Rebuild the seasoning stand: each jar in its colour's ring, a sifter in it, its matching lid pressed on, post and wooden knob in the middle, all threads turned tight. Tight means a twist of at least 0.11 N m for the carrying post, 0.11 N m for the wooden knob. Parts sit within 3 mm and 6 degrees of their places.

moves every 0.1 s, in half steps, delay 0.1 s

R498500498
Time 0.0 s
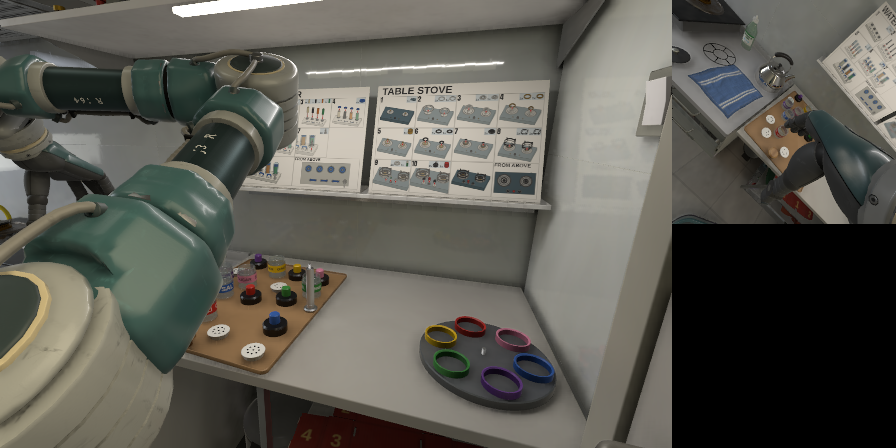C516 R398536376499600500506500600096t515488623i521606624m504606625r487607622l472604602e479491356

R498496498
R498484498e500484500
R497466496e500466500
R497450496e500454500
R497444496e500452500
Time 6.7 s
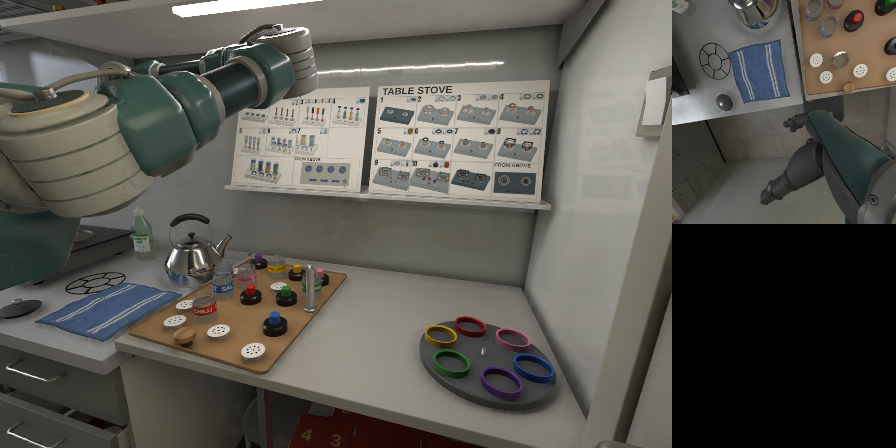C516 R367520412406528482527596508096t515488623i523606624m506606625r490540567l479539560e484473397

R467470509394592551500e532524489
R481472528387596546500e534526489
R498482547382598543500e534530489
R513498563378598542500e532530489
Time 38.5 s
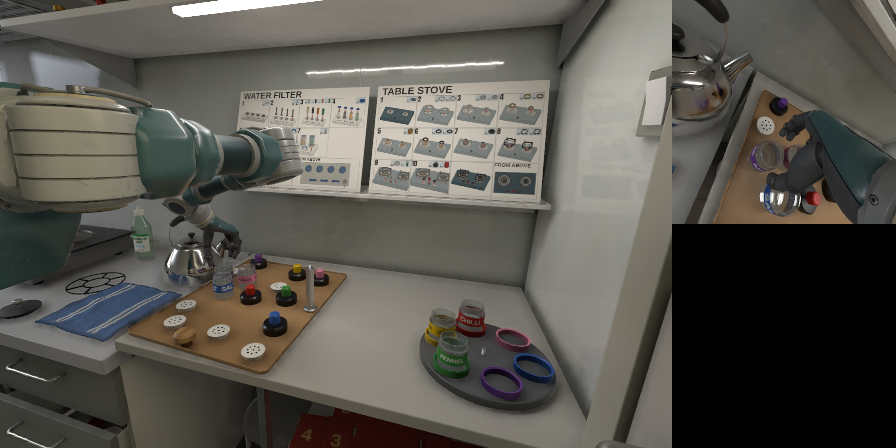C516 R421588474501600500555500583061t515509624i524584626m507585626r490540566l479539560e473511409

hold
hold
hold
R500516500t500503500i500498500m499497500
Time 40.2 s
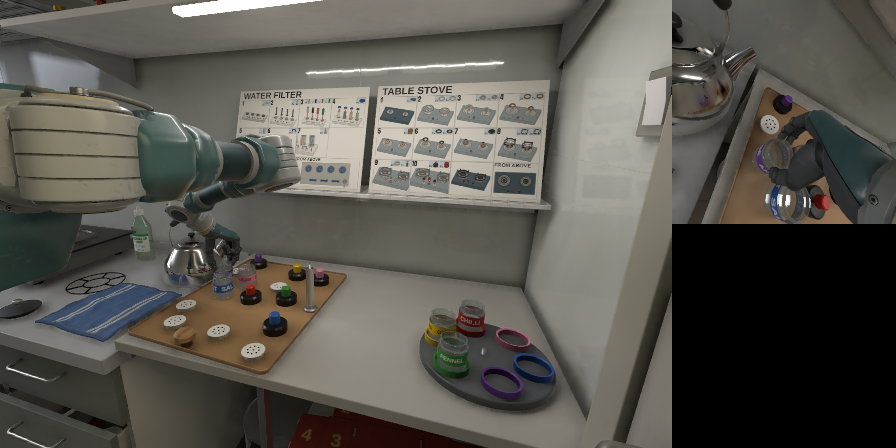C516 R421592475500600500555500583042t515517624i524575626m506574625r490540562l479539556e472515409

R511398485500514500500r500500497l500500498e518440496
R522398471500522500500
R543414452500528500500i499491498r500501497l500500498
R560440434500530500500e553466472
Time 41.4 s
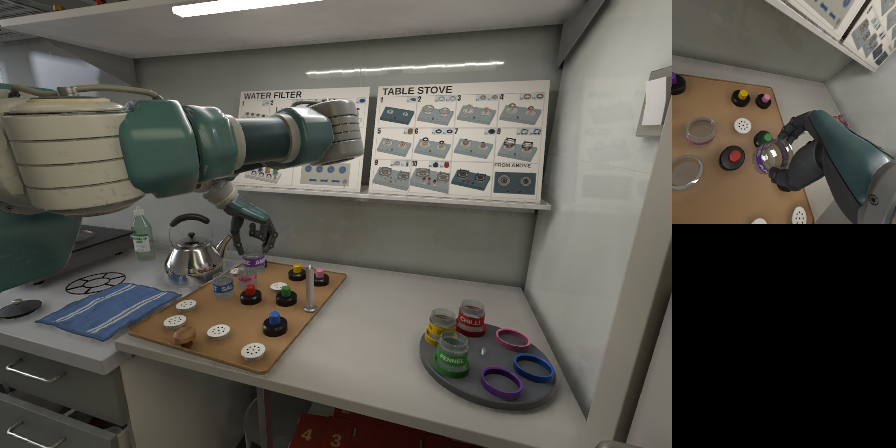C516 R457569437500600501592500540042t515517624i524574625m506574625r490543556l478541551e504501388

R578510414500532500500e557510429
R578510414500532500500e557510421
R578510414498532498500e554506417
R578510416498532498500
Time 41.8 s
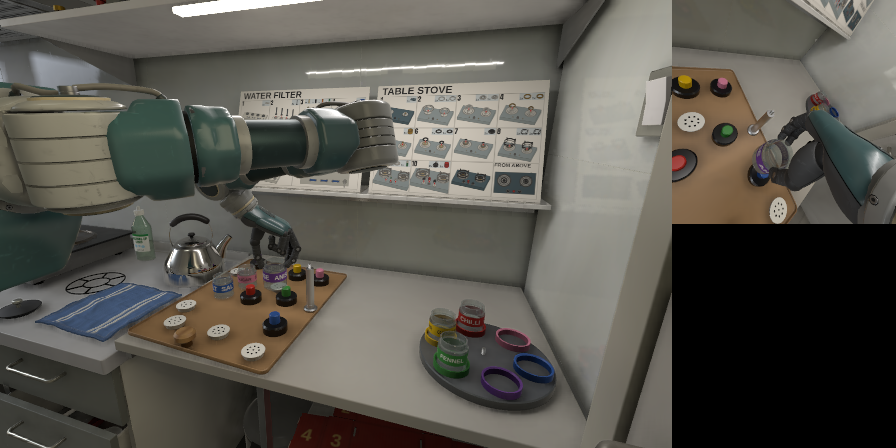C516 R473571419500600501598500519042t515517624i524574625m506574625r490543556l478541551e515503372

R576508416498532498500
R576508416500532500500
R576508416500532500500
R576508416500532500500
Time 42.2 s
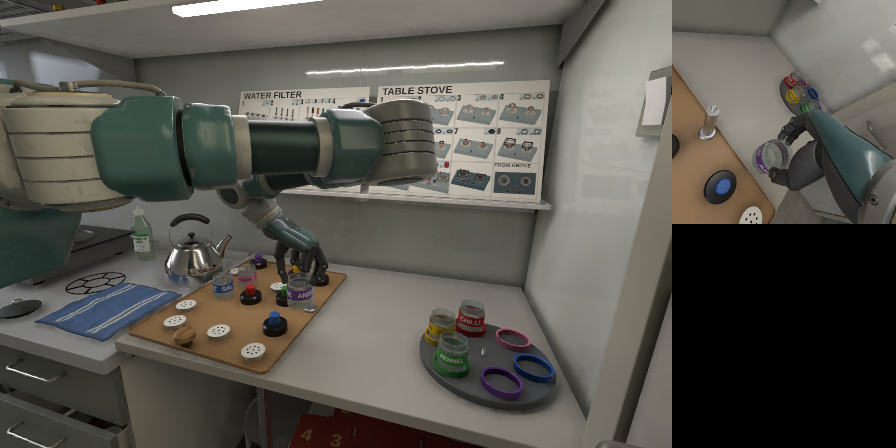C516 R487573405500600500600500499042t515517624i524574625m506574625r490543556l478541551e522504357

R576508416500532498500
R576508416500532498500
R576508414498530498500
R576508416500530500500
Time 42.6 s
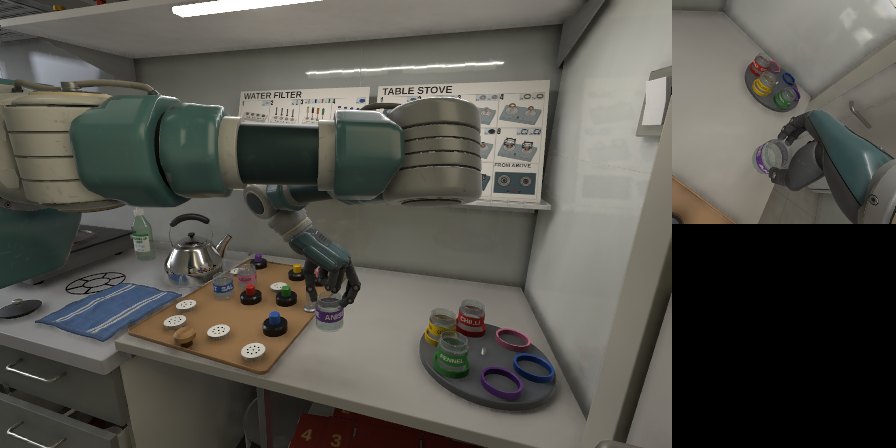C516 R503575388500600500597500477042t515517624i524574625m506574625r490543556l478541551e526506334

R576508416500532500500
R579508418500532498500
R582508423500532498500e473508399
R588508432500532498500e471510412
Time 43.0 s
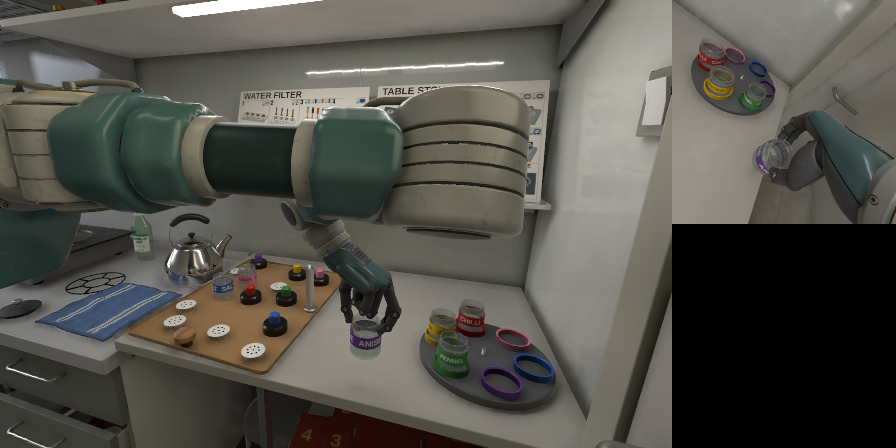C516 R519577371500600500590500457042t515517624i524574625m506574625r490543556l478541551e524507310

R595508447500532500500e477512437
R605506464500530500500
R609506483500530498500
R611506501500532498500
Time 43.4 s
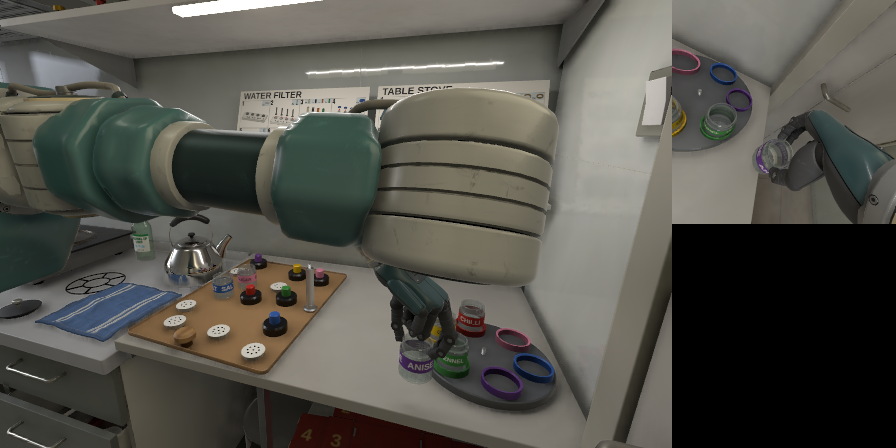C516 R542579360499600500577501436042t515517624i524574625m506574625r490543556l478541551e519509297

R610506520500532498500
R609506530500530498500
R605508533500522498500
R599512532500516498500
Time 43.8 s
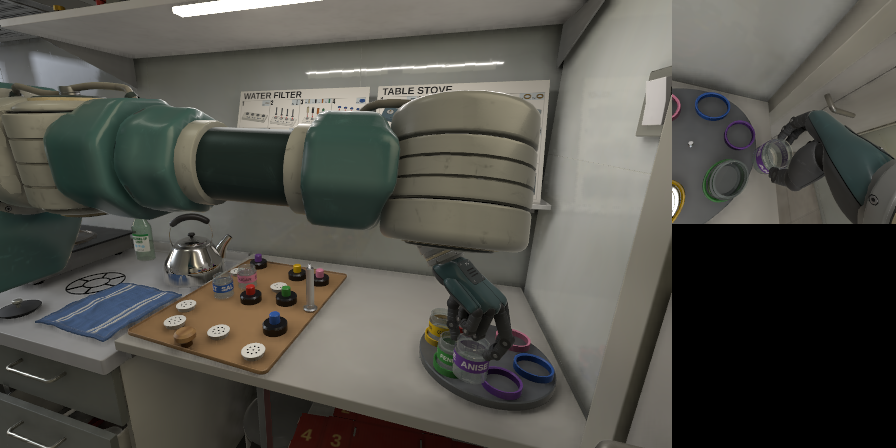C516 R562581364499600500564500423042t515517624i524574625m506574625r490543556l478541551e522508306

R575516525
R546520515502504498500
R518512506
R502504502
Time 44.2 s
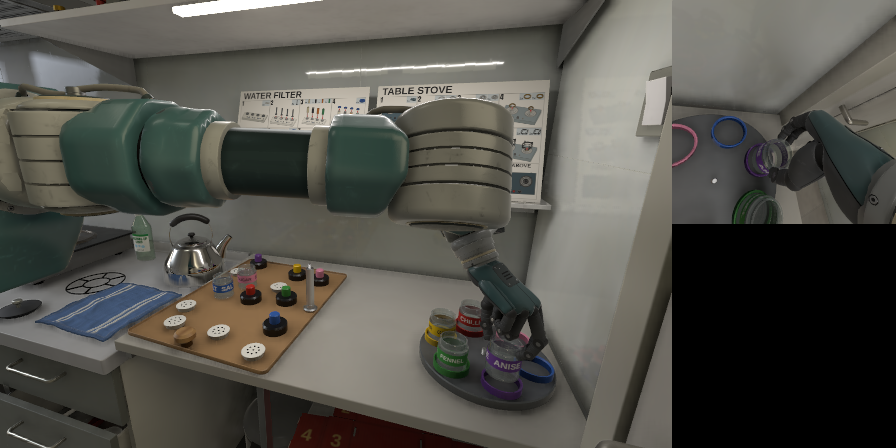C516 R576585368500600500559500419042t515517624i524574625m506574625r490543556l478541551e525508318

hold
R496498499
hold
R497498496
R494500493
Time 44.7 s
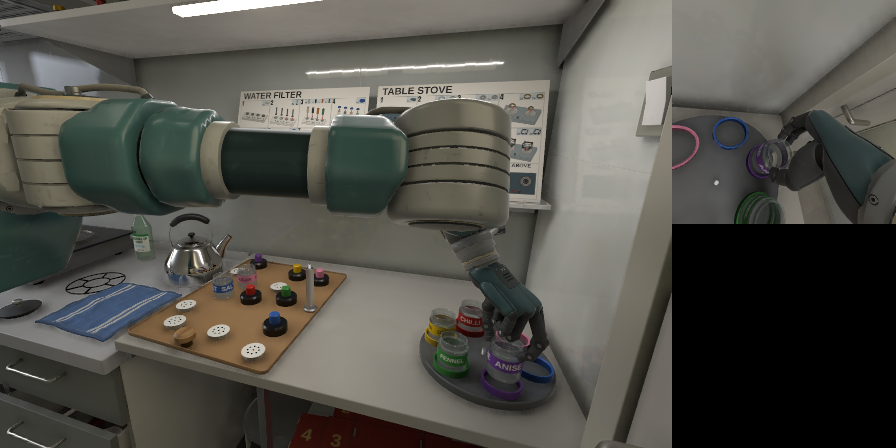C516 R577585368500600500559500419042t515517624i524574625m506574625r490543556l478541551e525508319

R494506491
R495518495e504498509
R495526497e503498516
R496526501
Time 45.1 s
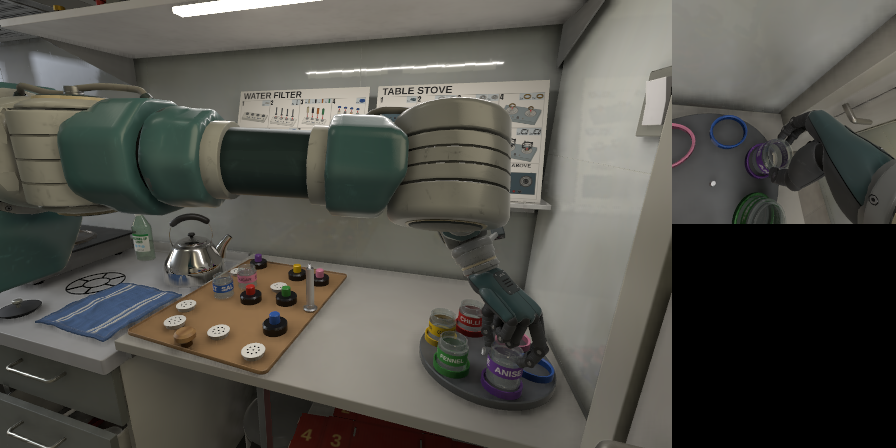C516 R576589367500600500559500419042t515517624i524574625m506574625r490543556l478541551e525508320

R498518498
hold
hold
hold
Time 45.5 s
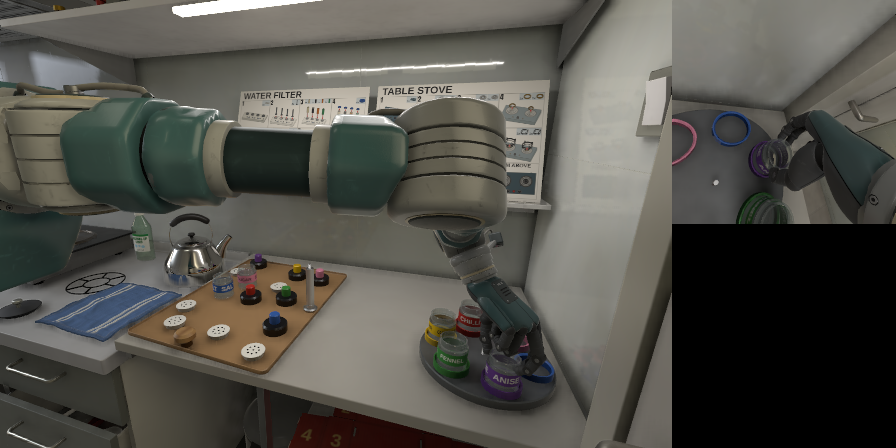C516 R576591368500600500559500419042t515517624i524574625m506574625r490543556l478541551e526508321

Rt501509499i499496500m500496499
R498496498t499500500i500499500m500499500
R496494499t500499500i500501500m500501500
R496490499t500499500i500501500m500502500
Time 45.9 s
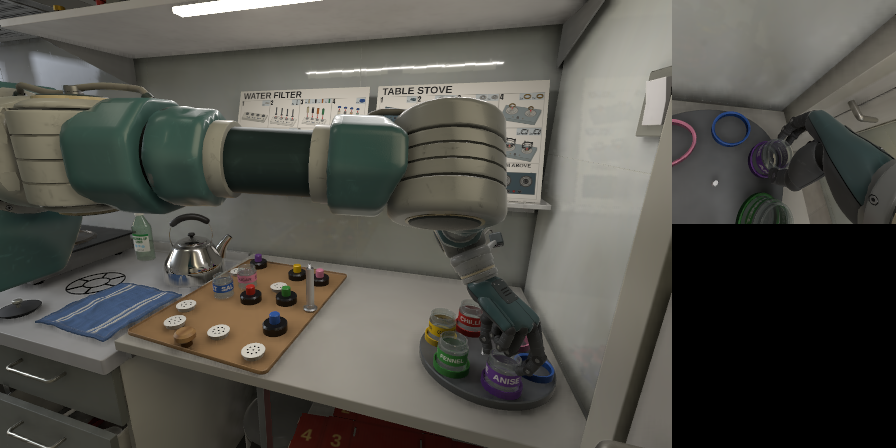C516 R576591368500600500559500419045t515515625i524575626m506575625r490543556l478541551e526508320

R494476501t500499500i500502500m500503500
R490458502500498500500t500498500i500503500m500503500
R470436514500494500500t500493500i500508500m500508500r500499504l500500502
R446426526500488500500t500494500l500499503
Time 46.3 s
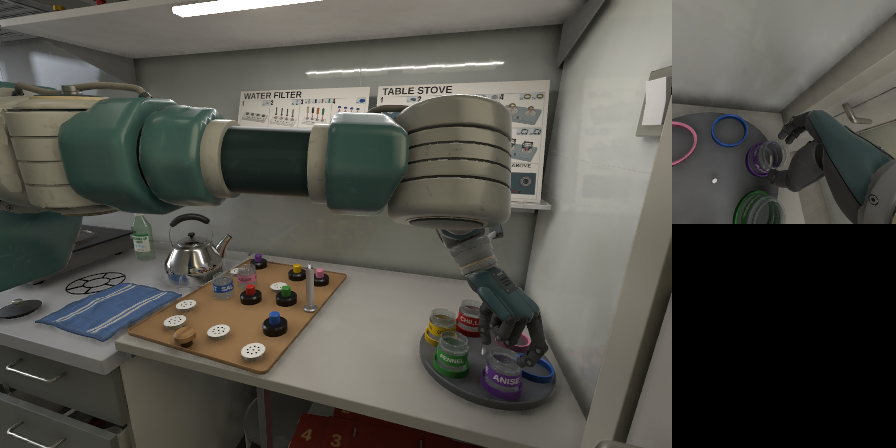C516 R574584369500600500560500420053t515512625i524580626m507580625r490542557l478541551e525507317

R423438541500482500500t500497500r500497504l501498506
R406462548500478500500r500499505
R397486554498476500500r500499505l500500503
R394498557498476500500r500500504l500500502
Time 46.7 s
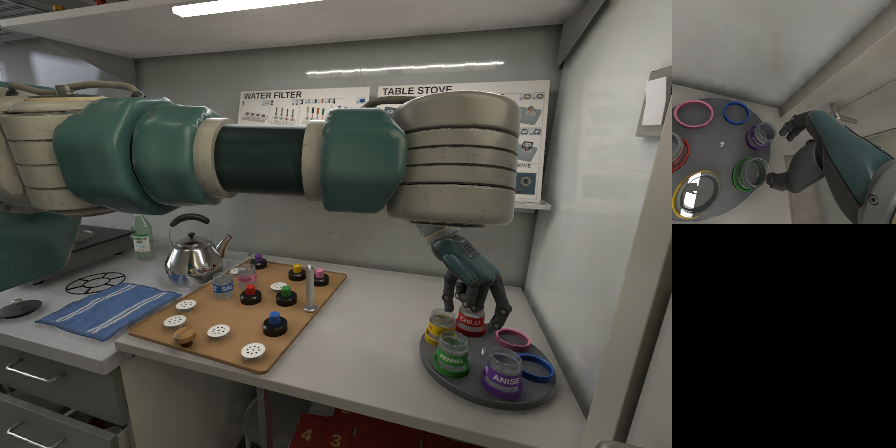C516 R557575378501600500571500430060t515509625i524584626m507584625r490540563l479540557e525506317

R393506555500476502500l500500502
R393506555500476502500
R393504553500474502500r500500501
R393504555500474500500
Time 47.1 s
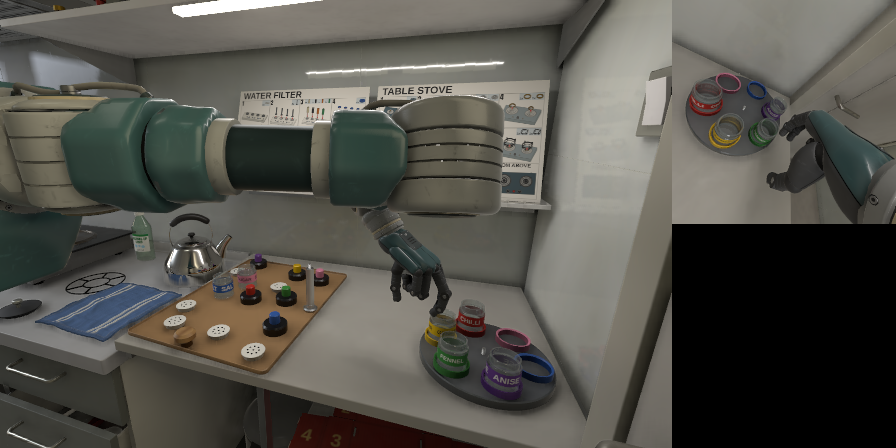C516 R539576389500600500581500441060t515509625i524584626m507584625r490540566l478540559e526506323

R395506555500476500500
R395506555500476502500
R395504555500476502500
R393504555500474500500
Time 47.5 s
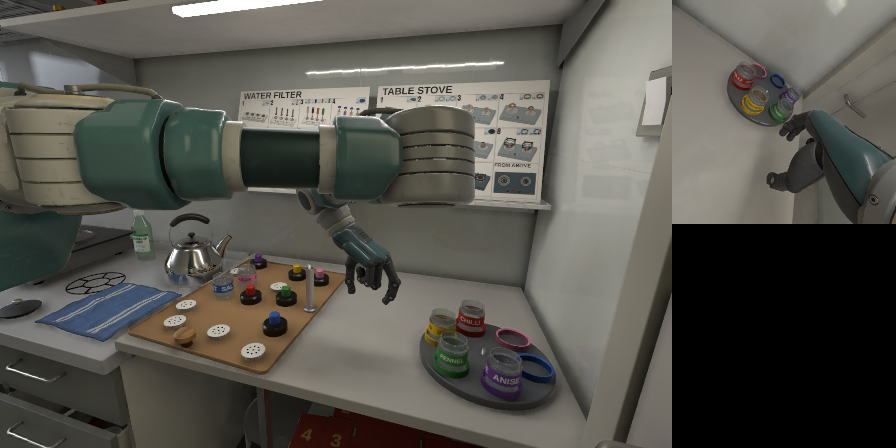C516 R518577400500600500590500456060t515509625i524584626m507584625r490540566l478540559e526507337

R393504555500474500500
R395506555500476500500
R395506555500476502500
R395506555500476502500e459464607
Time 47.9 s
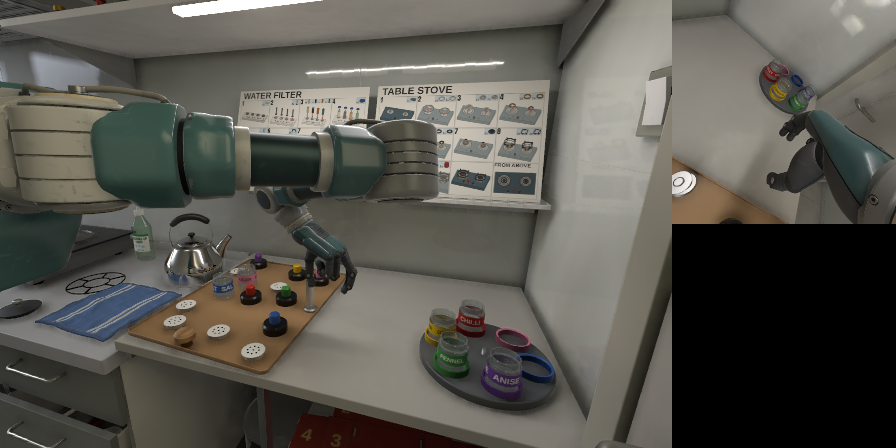C516 R498578412501600500596499472060t515509625i524584626m507584625r490540566l478540559e523510355

R395504557500476500500e451460606
R398502558502476500500e445478599
R398508560500474500500e443508588
R403504565500474502500
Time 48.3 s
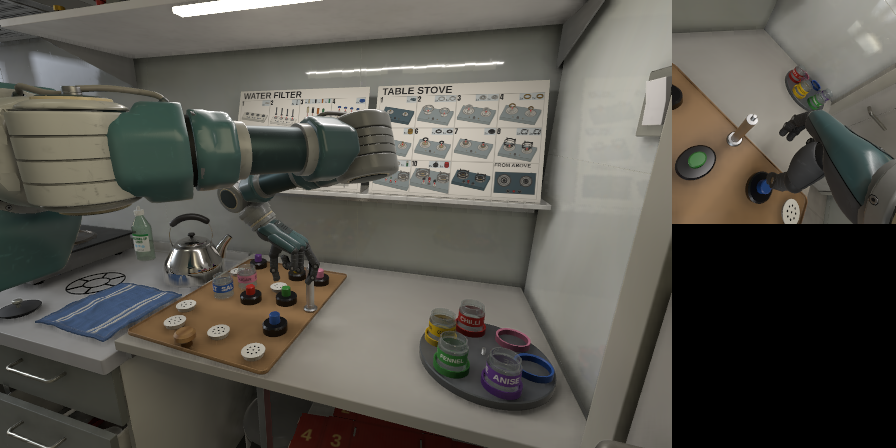C516 R475580426500600500600500491060t515509625i524584626m507584625r490540566l478540559e510506381

R409504574500476500500
R413504580500476500500
R418506587500476500500e426504567
R425506589502474502500
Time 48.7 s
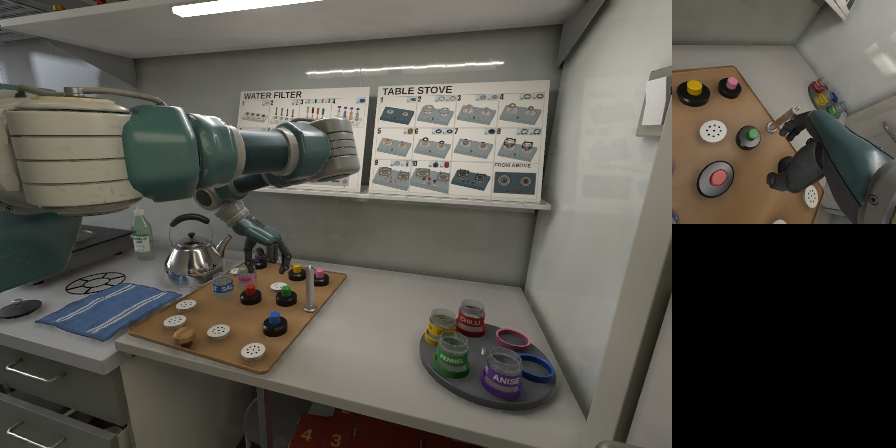C516 R457581442500600499600500508060t515509625i524584626m507584625r490540566l478540559e496508396

R432506594502474502500
R437508597502476500500
R439514597502480500500e423510543
R442520592502484500500e418514540
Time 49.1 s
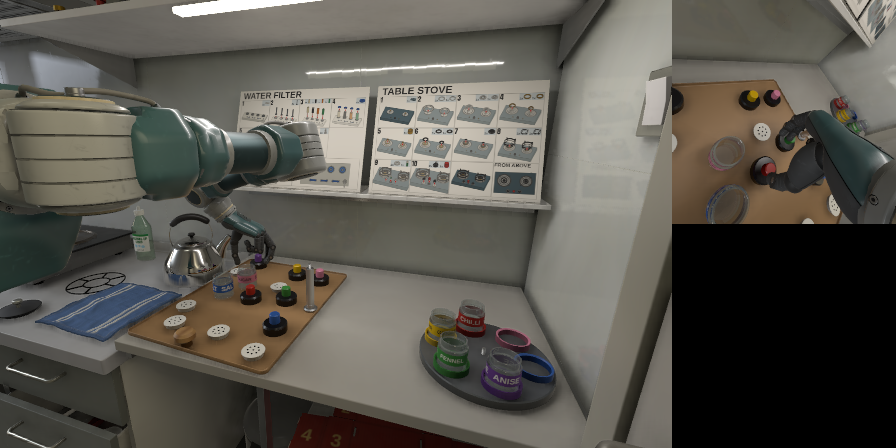C516 R445583462500600499597500524060t515509625i524584626m507584625r490540566l478540559e481509406

R457528566
R475532538
R491522514
R498508502
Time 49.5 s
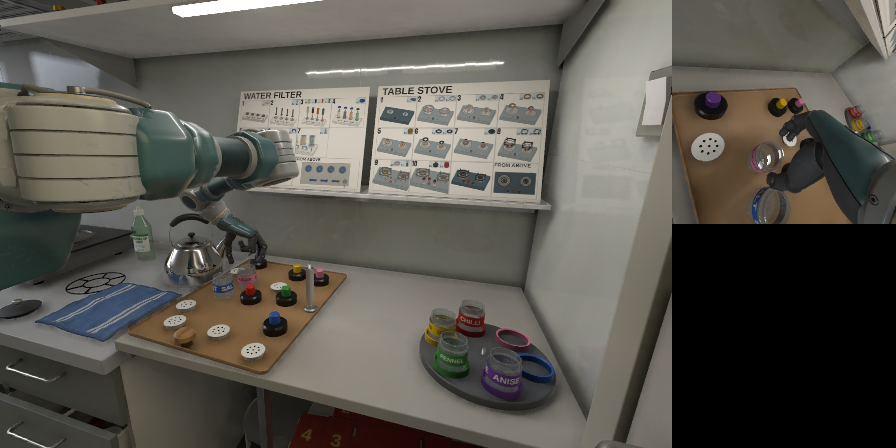C516 R439588472500600499596500528060t515509625i524584626m507584625r490540566l478540559e471513410

hold
hold
R498498498500498500500
hold
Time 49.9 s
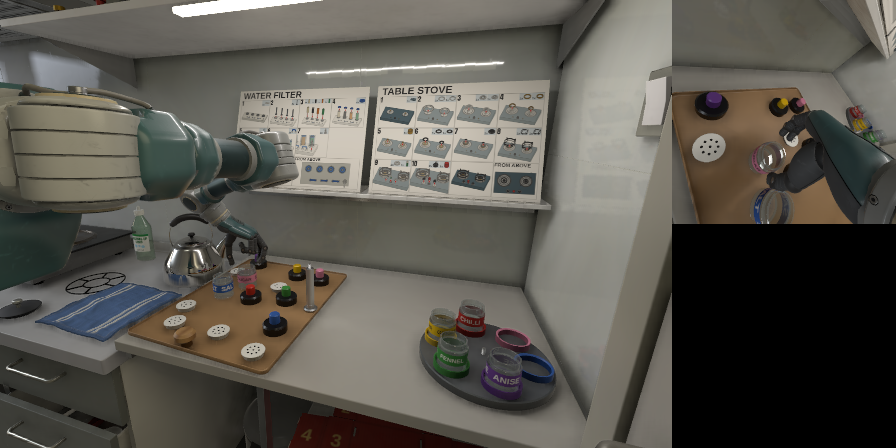C516 R439589472500600500596500528060t515509625i524584626m507584625r490540566l478540559e471513410

hold
R500518498t500504500i500496500m500495500
R500534500
R498536498t500504500i500495500m500495500
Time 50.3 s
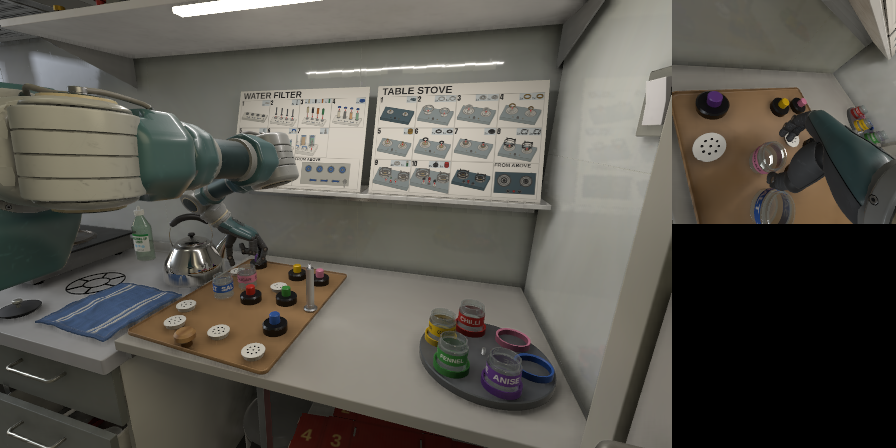C516 R439592472500600500596500529054t515512625i524581626m506581625r490540566l478540559e471515410

R498520500t500504500i500495500m500495500
R498508498t500504500i500495500m500495500
Rt500504500i500494500m500495500
Rt500504500i500494500m500498500
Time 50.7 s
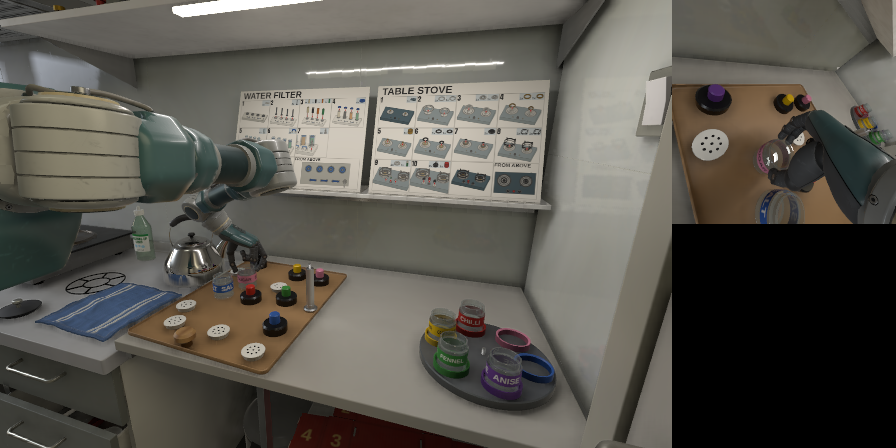C516 R439595472500600500596500528046t515515625i524576626m506576626r490540566l478540559e470517410

Rt500501500i500499500
Rt500508499i499497499m500497499r500500499
R498498498t501515497i499494498m500493498r500500497l500500497
R500490498t501518496i499492498m500492497l501500497
R505480497t501517497r500500497
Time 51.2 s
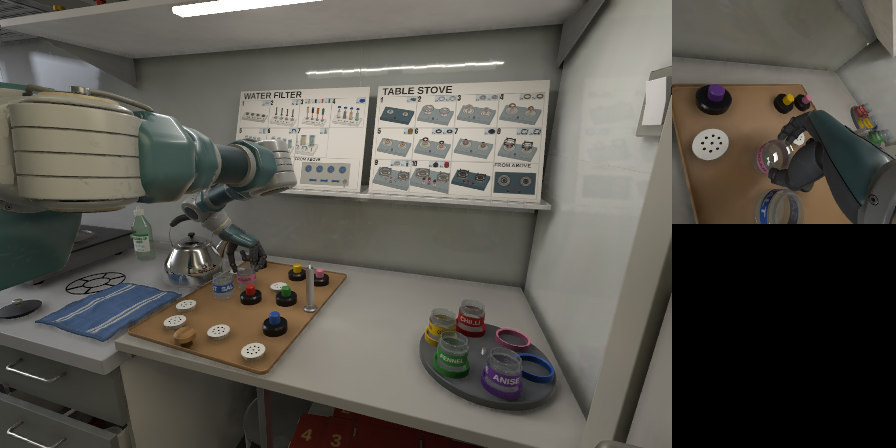C516 R439595472500600500596500529043t515517625i524574625m506575625r490540565l478540558e470517410

R527462490t501518497i499490499m499490498r500500497l501501498
R551450481r500500497l500500498e552462483
R580452473r500500497l500500498e573456470
R598464469r500500497l500500498
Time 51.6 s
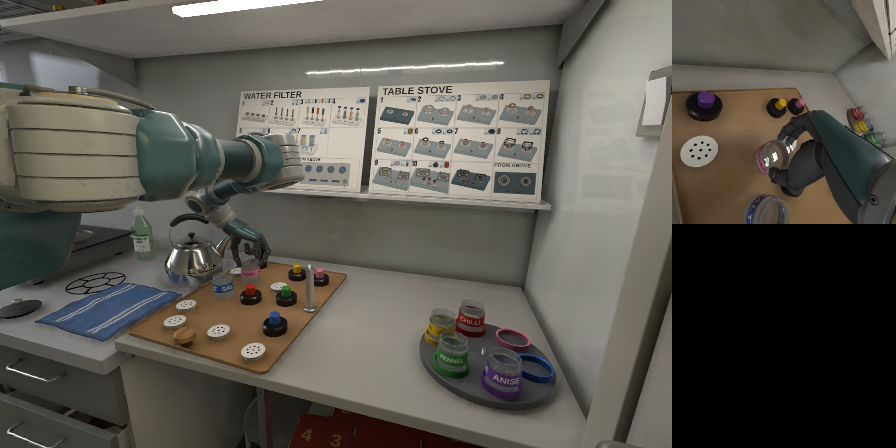C516 R446587469500600500596500529042t515517624i524574626m506574625r490540561l479540555e480510406

R607476465
R607482465r500501498l500501498
R605486466e578482443
R605486466e571482438
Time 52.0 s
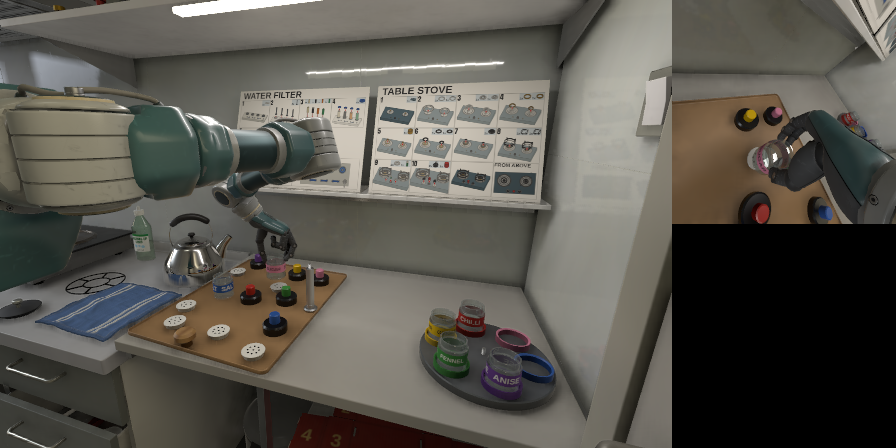C516 R465583464500600500596500529042t515517624i524574626m506574626r490540558l479540553e493507398

R607484463r499501499l500501499e566478435
R606486461
R604486460
R604486458500502500500t500518497m501491497r500501499
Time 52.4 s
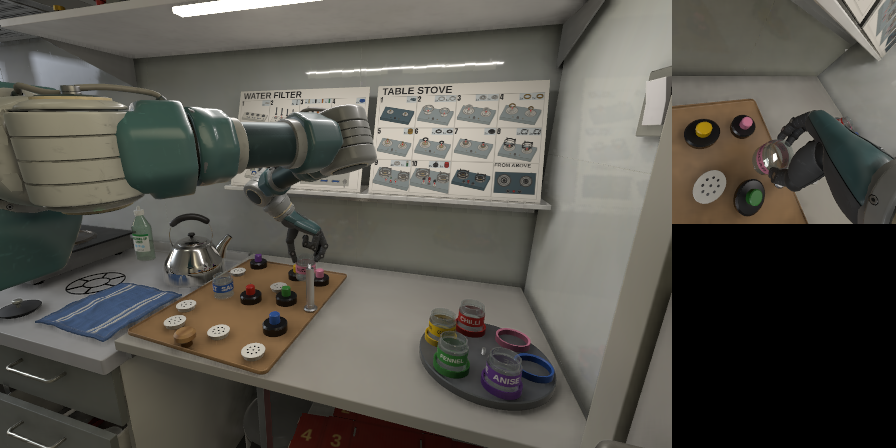C516 R490580455500600500596500529042t515517624i524574626m506574626r490541557l478542551e510503381

R603486454e551490420
R602484452e543488423
R599484448e541490416
R599484448e536494417
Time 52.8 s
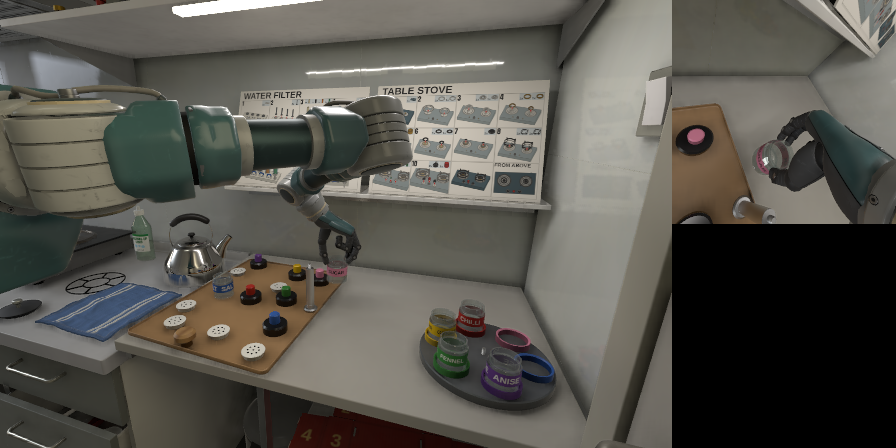C516 R511577446500600500596500528042t515517624i524573626m507574625r490542556l478542551e519501364

R599488446e531500416
R597486447e526504419
R597484447e520502422
R599486444e515502427
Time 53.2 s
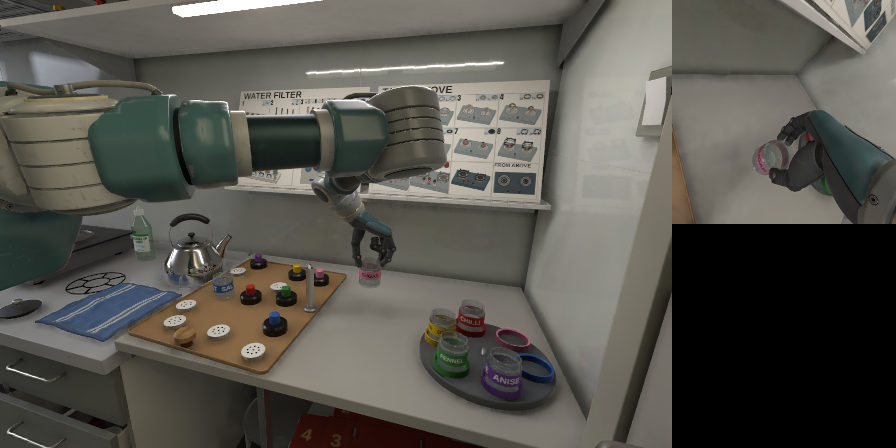C516 R529575436500600500596500528042t514517624i524573626m507574625r490542556l478542551e523501352

R599484446
R599484446t502519496r500501500
R599484446
R599484444
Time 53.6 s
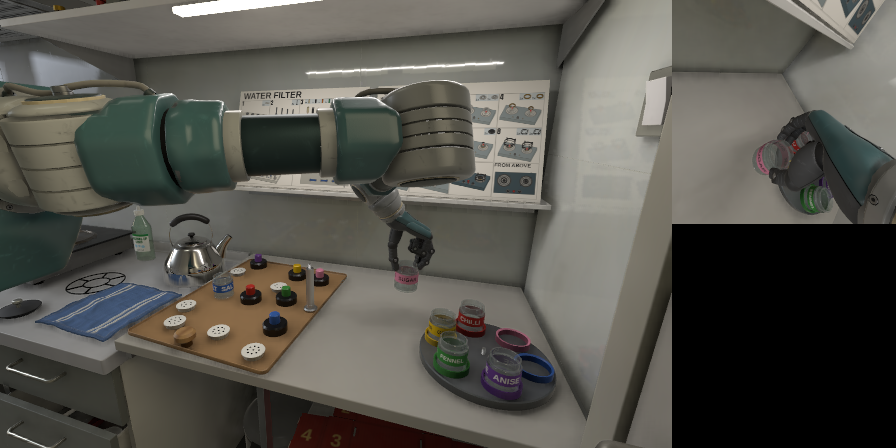C516 R551573424500600500596500528042t515517624i524573626m507574625r490543556l478542551e526502334

R597484445
R597486445
R597486447
R599490446e498500482
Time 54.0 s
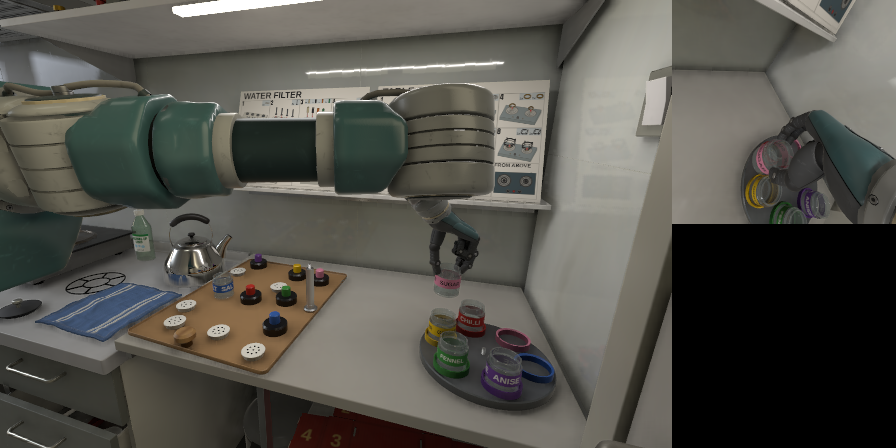C516 R569570414500600500596500528042t515517624i524573626m507574625r490543556l478542551e526504327

R597500447e499498494
R593516448
R576546455
R557568468
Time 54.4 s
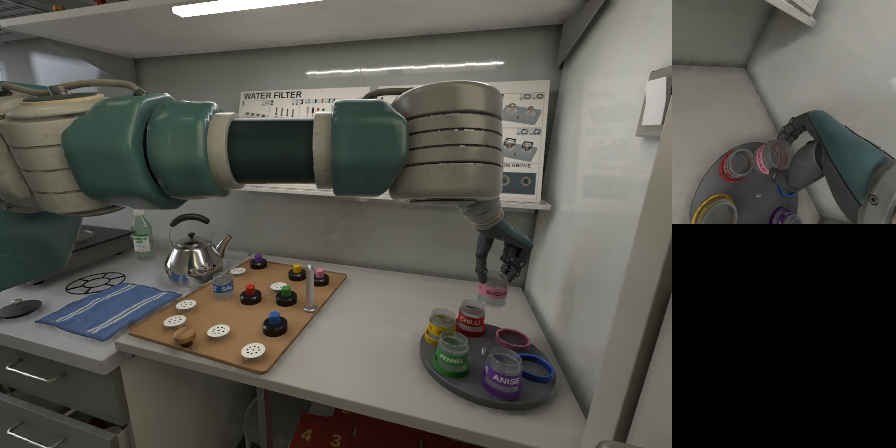C516 R591572402500600500596500528042t515517624i524574626m507574625r490543556l478542551e526504325

R529568482
R511552492
R497526496
R495508497t502518497m499491497
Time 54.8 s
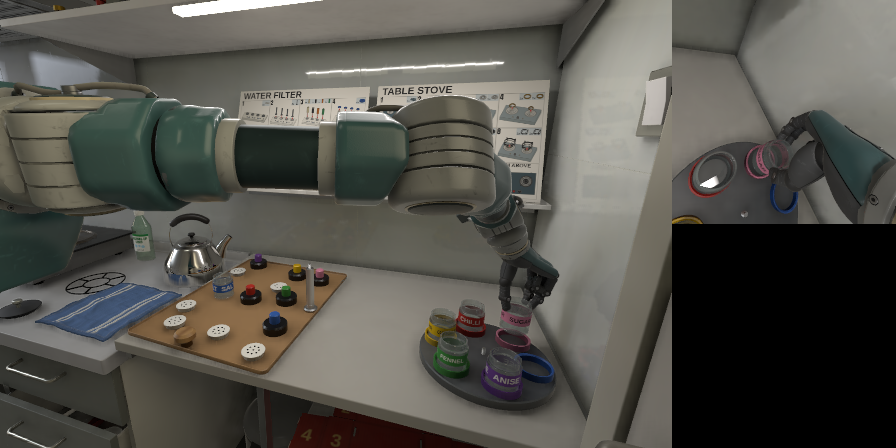C516 R598585399500600500596500528042t515517624i524574626m507574625r490543556l478542551e526507329

hold
hold
hold
hold
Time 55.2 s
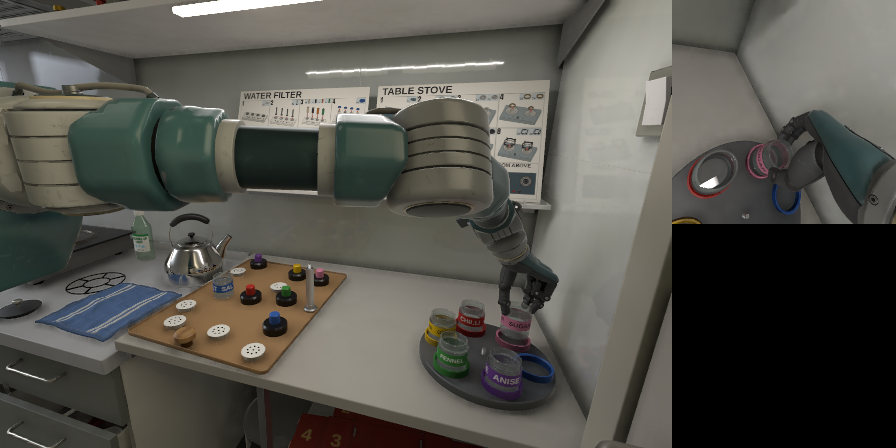C516 R598585399500600500596500528042t516517624i524574626m506574625r490543556l478542551e526507329

R494496499
hold
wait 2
R500502498
R504510497
